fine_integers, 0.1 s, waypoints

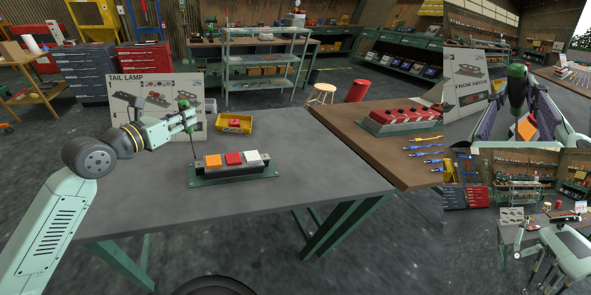R 682 45 251, 74 -66 -11, -65 -75 15, 32. Base. Head -7 40. Camera 240 -10 497, 76 -9 -64, -11 -99 0
68207,4544,25131,19068,-5691,16192,3244,0,0,0,-1146,6997

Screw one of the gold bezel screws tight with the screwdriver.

67791,2679,24731,17749,-7876,16509,2638,-6,31,0,-1142,6998
